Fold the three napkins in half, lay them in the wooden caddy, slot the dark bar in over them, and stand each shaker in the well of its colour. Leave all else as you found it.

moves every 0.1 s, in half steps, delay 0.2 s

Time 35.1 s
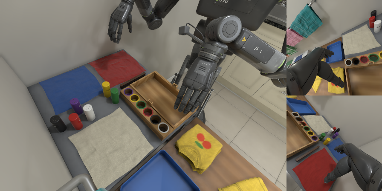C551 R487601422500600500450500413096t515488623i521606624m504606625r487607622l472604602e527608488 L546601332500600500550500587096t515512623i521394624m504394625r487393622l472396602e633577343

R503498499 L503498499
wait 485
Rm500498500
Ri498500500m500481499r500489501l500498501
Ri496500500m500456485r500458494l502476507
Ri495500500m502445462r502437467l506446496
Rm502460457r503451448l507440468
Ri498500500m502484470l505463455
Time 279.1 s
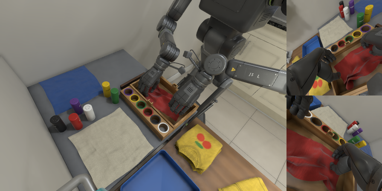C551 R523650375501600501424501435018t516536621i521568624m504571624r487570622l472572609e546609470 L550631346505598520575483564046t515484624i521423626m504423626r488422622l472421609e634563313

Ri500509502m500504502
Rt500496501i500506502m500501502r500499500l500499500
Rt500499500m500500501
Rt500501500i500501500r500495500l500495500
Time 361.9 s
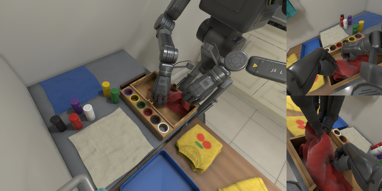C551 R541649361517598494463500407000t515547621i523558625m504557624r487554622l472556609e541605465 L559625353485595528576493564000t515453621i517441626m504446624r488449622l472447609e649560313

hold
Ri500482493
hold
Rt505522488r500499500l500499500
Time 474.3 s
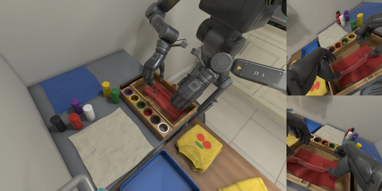C551 R529632377516594469424492435043t515518625i521576625m504576625r487577622l472579609e528600486 L552630351495598518580493559043t515482625i521423625m504424625r487423622l473421609e640566314

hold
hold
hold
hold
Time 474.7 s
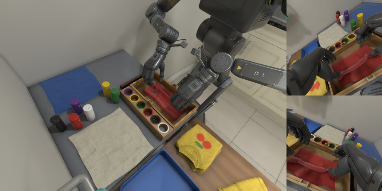C551 R529632377516594469424492435043t515518625i521576625m504576625r487577622l472579609e528600486 L552630351495598518580493559043t515482625i521423625m504424625r487423622l473421609e640566314

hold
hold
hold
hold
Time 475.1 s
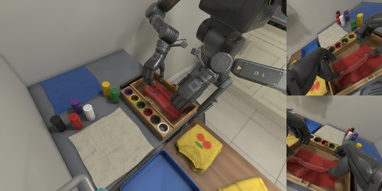C551 R529632377516594469424492435043t515518625i521576625m504576625r487577622l472579609e528600486 L552630351495598518580493559043t515482625i521423625m504424625r487423622l473421609e640566314

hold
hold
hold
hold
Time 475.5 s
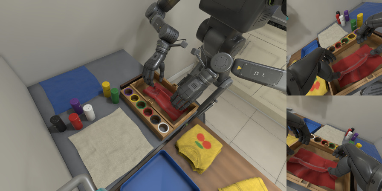C551 R529632377516594469424492435043t515518625i521576625m504576625r487577622l472579609e528600486 L552630351495598518580493559043t515482625i521423625m504424625r487423622l473421609e640566314

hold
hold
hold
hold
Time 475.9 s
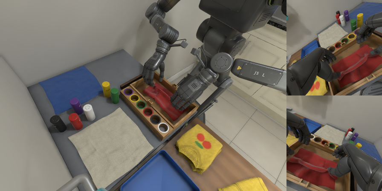C551 R529632377516594469424492435043t515518625i521576625m504576625r487577622l472579609e528600486 L552630351495598518580493559043t515482625i521423625m504424625r487423622l473421609e640566314

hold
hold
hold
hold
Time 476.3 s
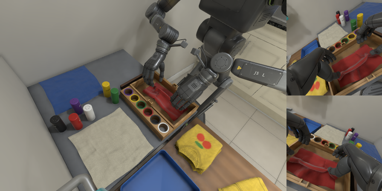C551 R529632377516594469424492435043t515518625i521576625m504576625r487577622l472579609e528600486 L552630351495598518580493559043t515482625i521423625m504424625r487423622l473421609e640566314

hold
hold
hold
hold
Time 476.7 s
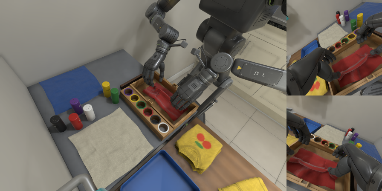C551 R529632377516594469424492435043t515518625i521576625m504576625r487577622l472579609e528600486 L552630351495598518580493559043t515482625i521423625m504424625r487423622l473421609e640566314

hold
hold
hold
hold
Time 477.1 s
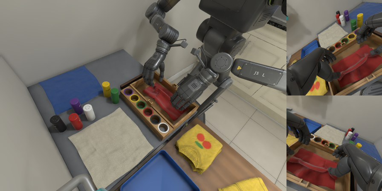C551 R529632377516594469424492435043t515518625i521576625m504576625r487577622l472579609e528600486 L552630351495598518580493559043t515482625i521423625m504424625r487423622l473421609e640566314

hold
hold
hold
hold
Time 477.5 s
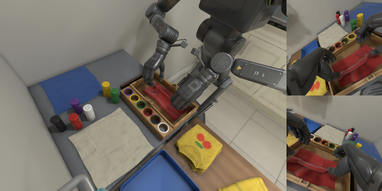C551 R529632377516594469424492435043t515518625i521576625m504576625r487577622l472579609e528600486 L552630351495598518580493559043t515482625i521423625m504424625r487423622l473421609e640566314

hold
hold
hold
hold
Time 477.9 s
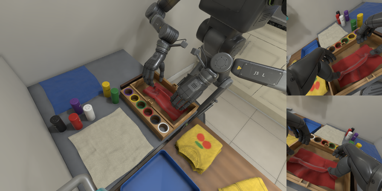C551 R529632377516594469424492435043t515518625i521576625m504576625r487577622l472579609e528600486 L552630351495598518580493559043t515482625i521423625m504424625r487423622l473421609e640566314

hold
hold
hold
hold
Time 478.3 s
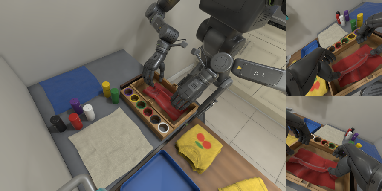C551 R529632377516594469424492435043t515518625i521576625m504576625r487577622l472579609e528600486 L552630351495598518580493559043t515482625i521423625m504424625r487423622l473421609e640566314

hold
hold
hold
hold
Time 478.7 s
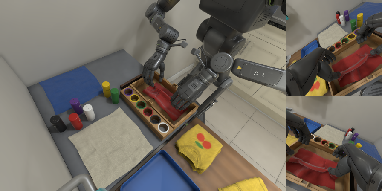C551 R529632377516594469424492435043t515518625i521576625m504576625r487577622l472579609e528600486 L552630351495598518580493559043t515482625i521423625m504424625r487423622l473421609e640566314

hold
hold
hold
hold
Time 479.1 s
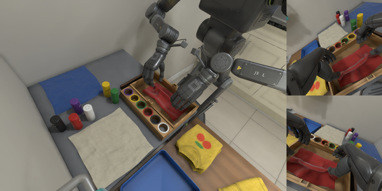C551 R529632377516594469424492435043t515518625i521576625m504576625r487577622l472579609e528600486 L552630351495598518580493559043t515482625i521423625m504424625r487423622l473421609e640566314

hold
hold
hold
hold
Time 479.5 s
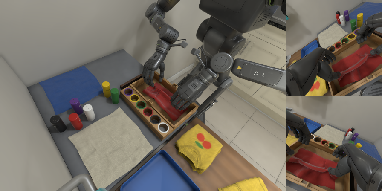C551 R529632377516594469424492435043t515518625i521576625m504576625r487577622l472579609e528600486 L552630351495598518580493559043t515482625i521423625m504424625r487423622l473421609e640566314

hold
R502498501501500503500 L501500503502500501500
R502498501503502507500 L502502504506500502500i500501500m500501500r500501500l500501500
R503498502506502509500 L505504503509498501500
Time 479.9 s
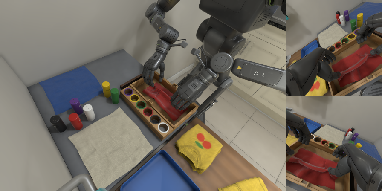C551 R529632377516594469424492435043t515518625i521576625m504576625r487577622l472579609e528600486 L552630351495598518580493559043t515482625i521423625m504424625r487423622l473421609e640566314

R505498503507502512500i500499500m500499500 L507506504509498501500t500499500i500502500l500501500
R506500502509502513500 L508508505511498502500i500501500
R506502502510502514500t500501500i501500500m501500500r500499500l500499500 L507510507511500502500t500498500i500501500m500501500r500501500l500502500
R506506502509502515500i500499500m500499500 L507510504511498502500t501495499i500502500
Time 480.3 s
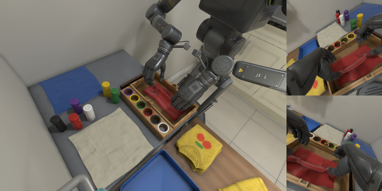C551 R529632377510596473424490436043t515518625i521576625m504576625r487577622l472579609e529600484 L553632351494597523580490559042t515482625i521425625m504425625r487424622l473422609e641565314

R505508503509502515500i501500500m500501500r500498500l500498500 L507512504510498504500t500498500m500502500r500502500l500501500
R506510502509502515500t500505499i500497500m500499500l500499500 L507514507510498504500t500495500i500502500l500501500
R506510502509502513500t500502500i500498500m500498500r500498500l500499500 L506516509508500503500t500500501m500502500r500502500l500501500
R507514504507502512500t500505499i499498500m500498500l500499500 L506518506506500502500t500496500i500502500l500502500
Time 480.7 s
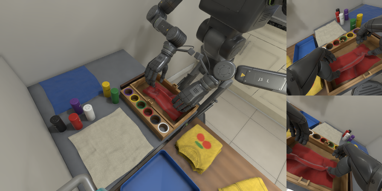C551 R530634377500598479424486436042t515519625i521575625m504576625r487575622l472577609e530601480 L555634352492595531580488559037t515479624i521427625m504426625r487426622l473424609e644565314

R507514504506500509500t500500501i500499500r500498500l500498500 L504520505t500500499m500502500r500502500l500502500
R507516504505500508500t500502500i500498500 L504520505t500500499l500502500
R505518503t500507499i500496500m500498500r500498500l500498500 L503520507t499500500i500502500m500502500r500502500l500502500e494504501
R504520505t500501500i500499500m500500501l500498500 L504520505t500496500i500501500m500501500r500502500l500502500
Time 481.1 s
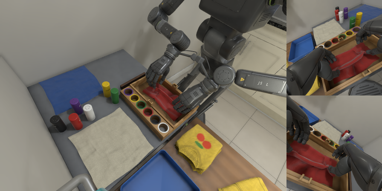C551 R531637377492598484425484436036t515522624i521573625m504574625r487573622l472576609e532602478 L556638353491594534580486559032t515476624i521429625m504428625r488428622l472426609e646566315

R504522505500500500500t500506499i500497500m500498500r500497500l500497500e502502501 L502520504t500500501i500501500m500502500r500502500
R504524505t500498501i500499500m500498500r500498500 L502522504t500497500i500502500l500502500
R504526505t500502500i500498500r500497500l500497500 L502520504t501492498i500506499m500503499r500502500l500502500
R504526505t501508498i500495499m500497499 L501516503t500498500i499500500m500501500
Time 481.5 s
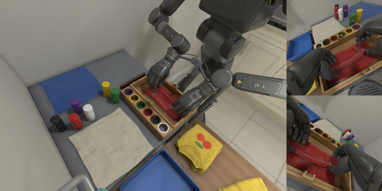C551 R532641378491598485425483436029t515527624i521570625m504573625r487571622l472573609e533603478 L556643354491594534580486559030t515475624i521430625m504430625r488430622l472428609e645568315

R504524505t500501500i500498500m500496500r500498500l500498500 L501516503t500495499i500501500m500502500l500501500
R502522504t500502500i500499500m500499500 L501514503t499504501i500499501m500501501
R503516502t499495501m500499500 L501510503
Ri500501500m500499500
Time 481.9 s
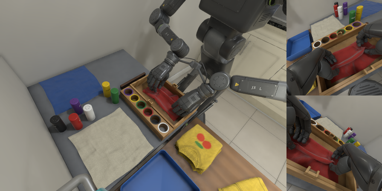C551 R533647378491598485425483436022t516530624i521566625m504569625r487568622l472570609e535604479 L556647354491594534580486559022t515470624i521433625m504433625r488432622l472430609e645570316

hold
R499498502
Rt500501500r500497500l500496500 Lt501498500i500502500m500501500r500505500l500506500
Rt501508498i500497499m500499499r500495500l500495500 Lt501492498i500505499m500503499r500507500l500507500
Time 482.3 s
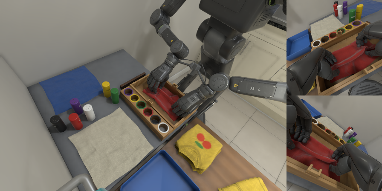C551 R533648378491598485425483436026t515526624i521567625m504568625r487568622l472570609e536605479 L556648354491594534580486559026t515474624i521433626m504433626r488432622l472430609e645571316

Rt500501500i500499500m500498500r500498500l501498500 Lt501486497i500508498m500505499r500507500l500506500
Rt500504499i500498500m500499500r500498500l501498500 Lt501485496i500508498m500505499l500504500
Rt501512497i500494499m500497500 Lt500505502i500498501m500499501r500496500l500497500
Rt500499501i500500501m500499501r500501500l500501500 Lt499510503m500497501r500495500
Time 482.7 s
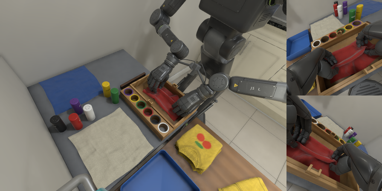C551 R533648378491598485425483436021t515530623i521566625m504566625r487564622l472566609e536605479 L556648354491594534580486559010t516464622i521439624m504437625r488439622l473437609e645571316

Rt500501500i500499500m500499500r500498500l500498500 Li500495501
Rt500503499i500497499m500497499r500496500l500496500 Lm500499500l500496499
Rt501512497i500492498m500495499 Lt500499500i500502500m500503500r500502500l499501500
Rt501515495i500491498m500495499 Li500502500l499502500
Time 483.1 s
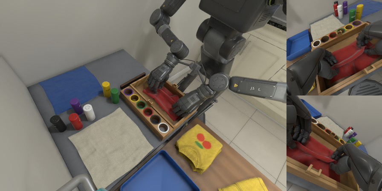C551 R533648378491598485425483436015t516534623i521564625m504565625r487563622l473565609e536605479 L556648354491594534580486559020t515470624i521436625m504435626r488435622l473433609e645571316

Rt499493502i500504501m500501500r500501500l500502500 Lr500502500l499503500
Rt499496502i500501501m500499500r500497500l500498500 Ll500502500
Rt500504499i499497499m500498500 Lt500499500m500501500r500505500l500505500
Rt502518493i499490497m500494499 Lt501493498i500504499m500503499r500507500l500507500
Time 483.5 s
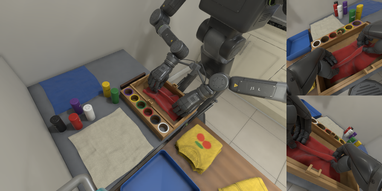C551 R533648378491598485425483436006t516540622i521560624m504561624r487560622l473563609e535605479 L556648354491594534580486559016t515469624i521437625m504438626r488437622l472435609e645571316

Rt500494502i500502501m500500501r500502500l500502500 Lt501485495i500508498m500505498r500503500l500504500
Rt500496502i500501501m500501501r500499500l500498500 Lt502479492i499511496m500506497r500499500l500499500
Rt501504499i500497499m500499500r500498500 Lt501485494i499508497m500504498r500502500l499502500
Rt500494502i500501501m500501501r500502500l500502500 Lt500497499i500502499m500501500
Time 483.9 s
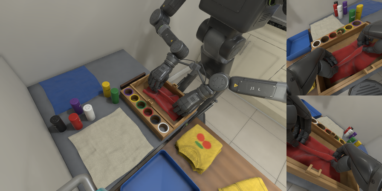C551 R533648378491598485425483436002t515541622i521558624m504558625r487558622l473561609e536605479 L556648354491594534580486559001t516459621i521443624m504442624r488442622l473440609e645571316

Rt499495502i500503501m500501500r500500499l500500499 Lt501496499i500504499
Rt500501500i500499500m500499500r500497500l500497500 Lt501491497i500507498m500502500r500502500l499502500
Rt501513496i500493498m500496499 Lt502488495i500509497m500503499
Rt500498500i500499500m500499500r500501500l500501500 Lt502486494i500510497m500504499r500502500l499502500
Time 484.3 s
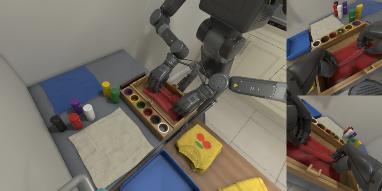C551 R533648378491598485425483436007t515537624i521559625m504559625r487558621l472560609e536605479 L556648354491594534580486559000t516456621i521443624m504444624r488444622l473442609e645571316

Rt499499502i500498501m500496501r500497500l500497500 Lt502481491i499514495m500505498
Rt499494502r500495500l500495500 Lt503478489i499515494m501505498r500502500l499502500
Ri500496500m500495500r500495500 Li498516494m501506498r500502500l499502500
Rt500497500i500495500m500494500r500494500l501494500 Lt503477488i498517493l499502500
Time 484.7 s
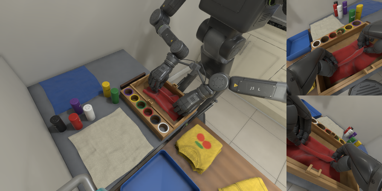C551 R533648378491598485425483436001t515540624i521556625m504555626r487554622l472556609e535605479 L556648354491594534580486559000t516455621i521443625m504446623r488446622l473444609e645571316

Ri500495500m500494500 Lr500502500l499502500
Ri500495499m500495500 Li500518493m500506498
Rt501507498m500498498
Rt502521493i499490496m500495497 Lt504476487m500506497l499501500
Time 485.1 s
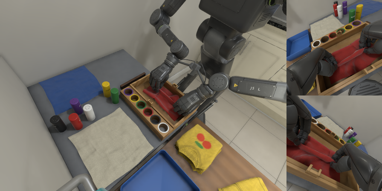C551 R533648378491598485425483436000t515536624i521551626m504549626r487548622l473550610e535605479 L556648354491594534580486559000t515455621i519443625m504447624r488448622l473446609e645571316

Rt504532486i499485493m501492495 Li499518492m500507497r500501500l499502500
Rt505534483i499482491m501491495 Lt503475487
hold
Ri500481491
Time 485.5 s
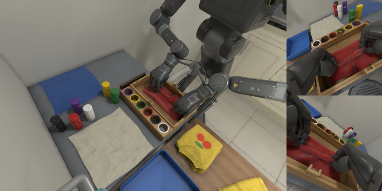C551 R533648378491598485425483436000t514539624i519551626m504549625r487547622l473549609e535605479 L556648354491594534580486559000t515455621i519443625m504448624r488449622l474447609e645571316

Rt505532484m502490495 Li502519492
Lr500501500
Lt504475487
Rm500489494
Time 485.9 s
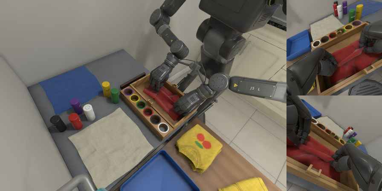C551 R533648378491598485425483436000t516541624i522551626m504549626r487547622l473549609e536605479 L556648354491594534580486559000t516455622i521443625m503448624r488450622l474448609e645571316

Li497519492m501506497l499501500
hold
Lt502475486i497520492
hold
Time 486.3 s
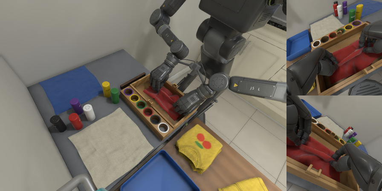C551 R533648378491598485425483436000t517540624i523551626m508550626r487547622l473549609e535605479 L556648354491594534580486559000t517455622i522443626m504449624r488451622l474448609e645571316

Lr500501500
Lm501506497
hold
hold
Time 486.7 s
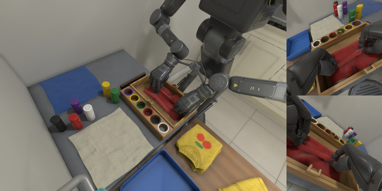C551 R533648378491598485425483436000t517540624i523551626m508550626r487547622l473549609e536605479 L556648354491594534580486559000t515454622i518443626m504449624r488451622l474449609e645571316

hold
hold
hold
hold
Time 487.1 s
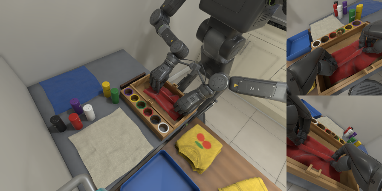C551 R533648378491598485425483436000t517540624i523551626m508550626r487547622l473549609e536605479 L556648354491594534580486559000t515454622i518443626m504449624r488452622l474449609e645571316

hold
hold
hold
hold
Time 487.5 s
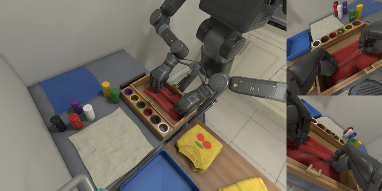C551 R533648378491598485425483436000t517540624i523551626m508550626r487547622l473549609e536605479 L556648354491594534580486559000t515454622i518443626m504449624r488452622l474449609e645571316

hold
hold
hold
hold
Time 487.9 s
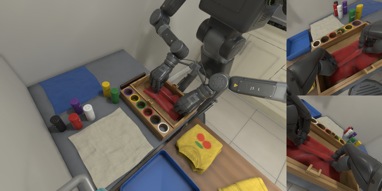C551 R533648378491598485425483436000t517540624i523551626m508550626r487547622l473549609e536605479 L556648354491594534580486559000t515454622i518443626m504449624r488452622l474449609e645571316

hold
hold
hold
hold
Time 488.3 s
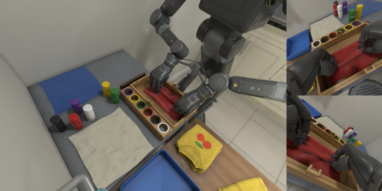C551 R533648378491598485425483436000t517540624i523551626m508550626r487547622l473549609e536605479 L556648354491594534580486559000t515454622i518443626m504449624r488452622l474449609e645571316

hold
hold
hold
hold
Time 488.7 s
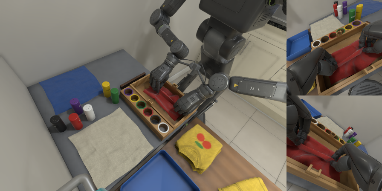C551 R533648378491598485425483436000t517540624i523551626m508550626r487547622l473549609e536605479 L556648354491594534580486559000t515454622i518443626m504449624r488452622l474449609e645571316

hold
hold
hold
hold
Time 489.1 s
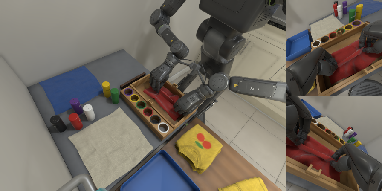C551 R533648378491598485425483436000t517540624i523551626m508550626r487547622l473549609e536605479 L556648354491594534580486559000t515454622i518443626m504449624r488452622l474449609e645571316

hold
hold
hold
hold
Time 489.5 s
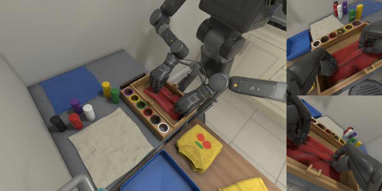C551 R533648378491598485425483436000t517540624i523551626m508550626r487547622l473549609e536605479 L556648354491594534580486559000t515454622i518443626m504449624r488452622l474449609e645571316

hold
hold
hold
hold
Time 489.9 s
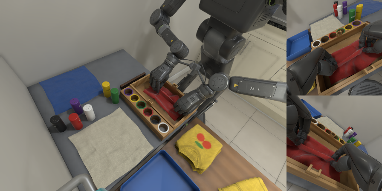C551 R533648378491598485425483436000t517540624i523551626m508550626r487547622l473549609e536605479 L556648354491594534580486559000t515454622i518443626m504449624r488452622l474449609e645571316

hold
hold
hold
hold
